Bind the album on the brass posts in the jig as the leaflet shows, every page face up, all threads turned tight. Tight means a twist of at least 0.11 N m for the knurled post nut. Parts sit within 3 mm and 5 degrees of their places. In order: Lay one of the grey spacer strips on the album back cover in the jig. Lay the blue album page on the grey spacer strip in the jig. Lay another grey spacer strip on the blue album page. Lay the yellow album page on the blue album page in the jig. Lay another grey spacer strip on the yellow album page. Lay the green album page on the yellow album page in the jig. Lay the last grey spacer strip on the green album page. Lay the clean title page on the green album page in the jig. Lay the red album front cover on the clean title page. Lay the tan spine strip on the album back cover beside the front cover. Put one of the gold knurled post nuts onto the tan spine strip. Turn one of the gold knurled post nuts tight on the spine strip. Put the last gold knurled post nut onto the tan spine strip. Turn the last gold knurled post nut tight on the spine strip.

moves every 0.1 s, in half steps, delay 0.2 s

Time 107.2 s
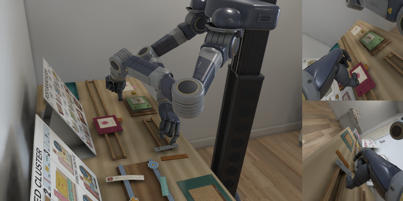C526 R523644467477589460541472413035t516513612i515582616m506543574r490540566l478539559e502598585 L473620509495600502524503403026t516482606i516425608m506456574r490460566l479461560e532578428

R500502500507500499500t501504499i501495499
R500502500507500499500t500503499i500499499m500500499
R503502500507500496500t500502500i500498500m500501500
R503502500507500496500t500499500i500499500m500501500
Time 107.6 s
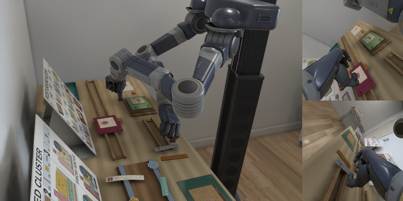C526 R523645467479592466541477412023t516520606i517573607m506543574r490540566l478539559e500594581 L473620509495600502524503403026t516482606i516425608m506456574r490460566l479461560e532578428

R502502499509500498500t500501500i500496499m500500498r500501498l501501498
R500502500509500498500t500498500i500499500m500499500r499500500l501500500
R500500500506500498500t500502500i500497500m500499499r500500499l500500499
R503502500506500498500i500502501m500500501r500500501l500500501
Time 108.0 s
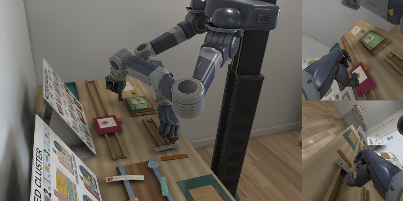C526 R523646467481594471540481411022t516521606i517571607m506544574r490540566l479539559e499592579 L472620509495600502524503403026t516482606i516425608m506456574r490460566l479461560e532578428

R503502500509500498500r500500501
R502502499509500498500
R502502499507500499500m500500501
R500502500507500499500
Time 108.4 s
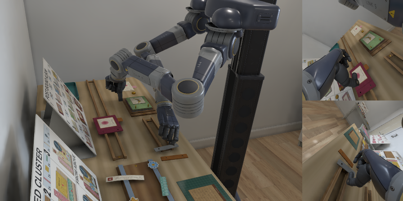C526 R523647467483596477540486409020t516523606i517571608m506544574r490540566l479539559e498589575 L473620509495600502524503403026t516482606i516425608m506456574r490460566l479461560e532578428

R500502500506500498500
R503502500507500496500
R503502500509500498500e498486483
R502502499507500499500
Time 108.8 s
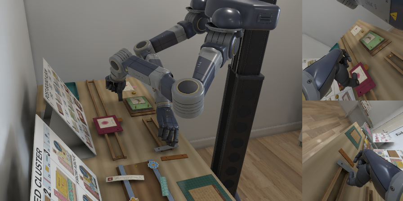C526 R523648467484597483540490409020t516523606i517572608m506543574r490540566l479539559e498588572 L473620509495600502524503403026t516482606i516425608m506456574r490460566l479461560e532578428

R500502500507500499500
R501502502507500496500
R502502499507500496500
R502506499507500499500
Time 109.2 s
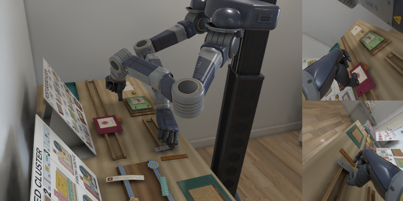C526 R523648466485598488540495408020t516523606i517572608m506543574r490540566l479539559e498586570 L473620509495600502524503403026t516482606i516425608m506456574r490460566l479461560e532578428

R503512500507500499500
R501520502
R501524502502500499500
R501514502
